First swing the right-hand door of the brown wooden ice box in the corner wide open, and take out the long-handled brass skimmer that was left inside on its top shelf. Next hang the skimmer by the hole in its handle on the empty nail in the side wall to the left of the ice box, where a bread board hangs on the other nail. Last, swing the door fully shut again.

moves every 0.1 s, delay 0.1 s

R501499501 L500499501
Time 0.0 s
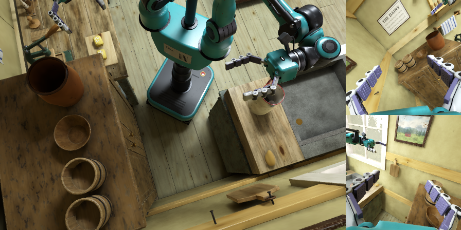C577 R435653357564507424423502436116e490647454 L542651307405510471478543587116e547646418

R503503499501499501500 L499503500498501498500
R506509495502497502491 L497509498494502496497
R513522487505493504500 L493520493487504491500
R521536478508488507484 L489533488479507485495
R528549472511485510500 L485544484472510480500
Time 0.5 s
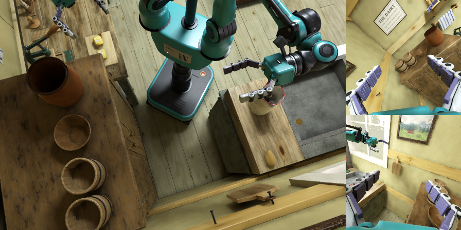C577 R440662352571515431430503429100e487646453 L539660304405517474489560579111e549646416

R532557470512483513486 L483551483468513478500
R533562471513483515500 L482553485467515478500
R533565474512483517492 L482552487467516478497
R531566477512484519500 L482552489467517478500
R529568479512484520493 L481551489467519479500
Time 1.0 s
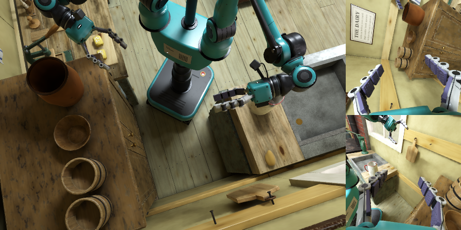C577 R454690339578543456449503414082e476645447 L531683297408536483528588538108e553645409

R526569480511484522500 L481550490467520480500
R524571480510484523492 L482549491467522481496
R520571481509484525500 L483548493468523482500
R516572482508484527491 L483547494468524482500
R510572481507484530500 L483546495469525483500
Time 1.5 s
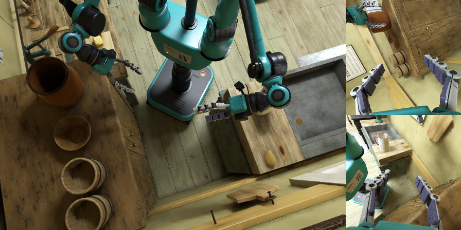C577 R463719330567571480469503405061e469646434 L523703293415552490553584485104e556645401

R505573480506483533490 L483545496469526484496
R499571477504483535500 L484544496470527484500
R493568474503482537496 L484543497471528485500
R488561471501482539500 L485542497471529485500
R483553468499482540500 L485541498472529486500
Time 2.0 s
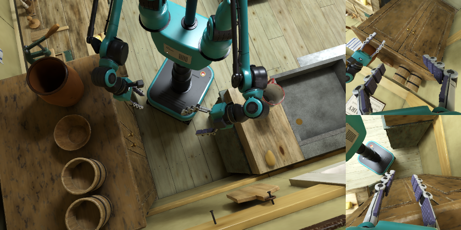C577 R463751319525597499495500400047e469651416 L516724291426567496551551431100e556646393

R480542465496482540500 L485540499472530486500
R478532462495482539500 L485539500473531487500
R480521462494483537500 L486535501476530488500
R482512465494485533500 L488530501479527490500
R487505472495489525500 L491522501484521492500
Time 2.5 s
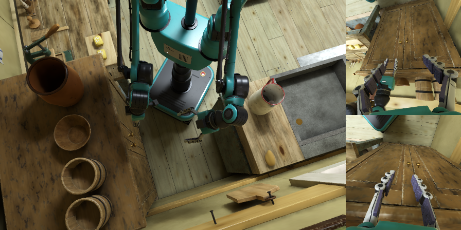C577 R454765302470595492522499402047e475658401 L510741290438579498517511402100e554647387

R491500481496492518500 L493514501489515494500
R494498490497496510500 L496507502493508496500
R497498496498498505500
hold
L500498501500500500500
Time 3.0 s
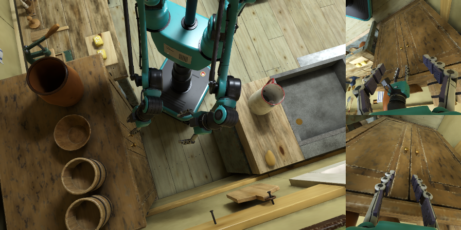C577 R452766297455588486529500404047e478660397 L508745290443582498504500400100e553647385

L500498501
hold
hold
R499498503
R498497504 L499497503
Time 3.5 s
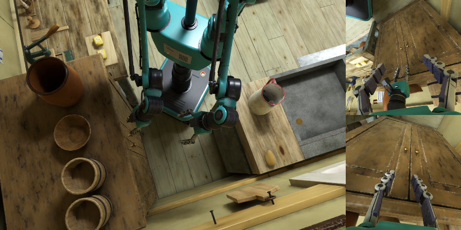C577 R452766297455588486529500404047e478660397 L508745290443582498504500400100e553647385

L499496503
L499497503
hold
hold
hold
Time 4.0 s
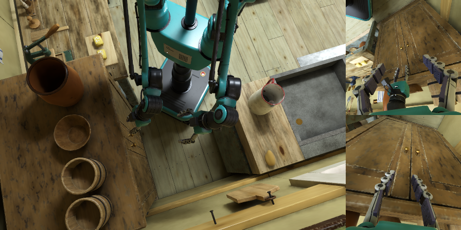C577 R452765297455588486529500404047e478660398 L508745290443582498504500400100e553647386

hold
R500501502 L499500502
R499506502e500509498 L499506502e500509498
R499514502e500517498 L499514502e500517498
R499522501e500525498 L500522501e500524498
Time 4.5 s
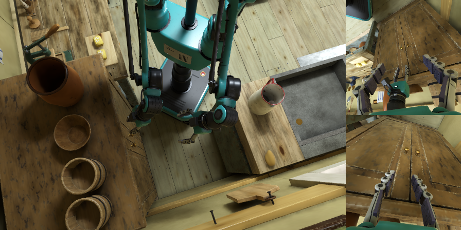C577 R452768297455588486529500404047e478662398 L508747290443582498504500400100e553650385

R500527501e500528496 L500527501e500526495
R500528501e500529496 L500528501e500527495
R500528502e500529496 L500527502e500527496
R500525502e500528498 L500525502e500527497
R499524502e500528498 L499524502e500527498
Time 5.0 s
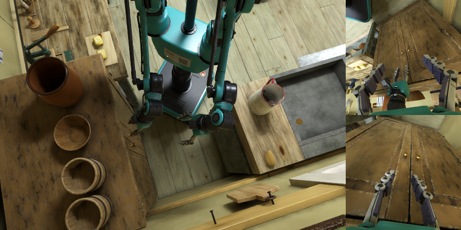C577 R452781297455588486529500404047e478674397 L508760290442582498504500400100e553661385

R499525501e500528498 L499525502e500527497
R499525501e500528497 L499525501e500527497
R500524501e500527498 L500524501e500527497
R500524502e500527498 L500523501e500527498
R500524502e500527498 L500524502e500527498
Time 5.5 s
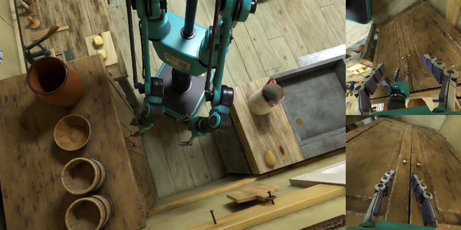C577 R452793297455588486529500404047e478686397 L508773290443582498504500400100e553673385

R500524502e500528498 L499524502e500527498
R499523501e500528499 L499523502e500527499
R499519501e500526501 L499519501e500527501
R499512501e500519500 L500512501e500519501
R500505502 L500505502
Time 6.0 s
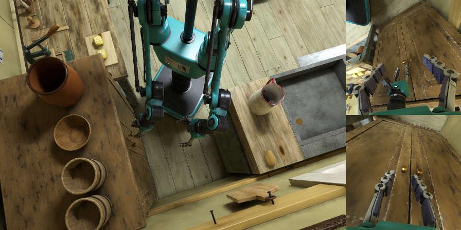C577 R452802297455588486529500404047e478696398 L508781290443582498504500400100e553684385

L500500502
hold
hold
hold
hold
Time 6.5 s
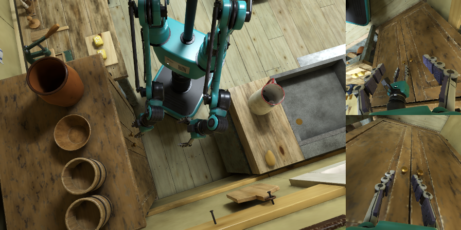C577 R452802297455588486529500404047e478697398 L508782290443582498504500400100e553684386

R498503500
R495509499500500500497
R491519497
R488526496
R487528496
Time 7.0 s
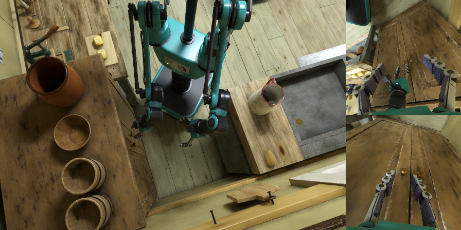C577 R449808296455588486529500404044e477700394 L508782290443582498504500400100e553684386

R488524497
R491518498
R493512500
hold
R498501501
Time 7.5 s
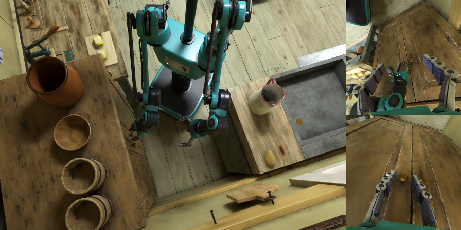C577 R445817295455588486529500404044e475703389 L508782290443582498504500400100e553684386

hold
R500499501500500500470
hold
hold
R499498501
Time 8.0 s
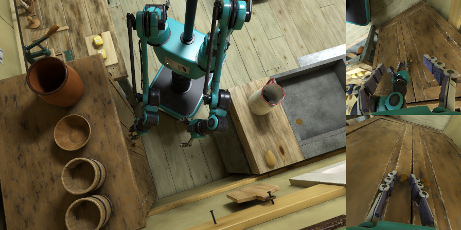C577 R446817295455588486529500404025e475704389 L508782290443582498504500400100e553684386

R499498502
hold
R500498502
R504498504500498500500
R511498507500496500500
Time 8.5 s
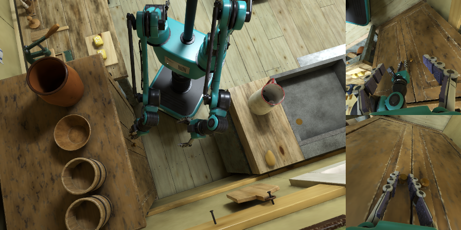C577 R446817295455588486529500404025e475704389 L508782290443582498504500400100e553684386

R523498513500492500500
R534498519500487500500
R544498527500483500500
R551498533500481500500
R553498540500479500500
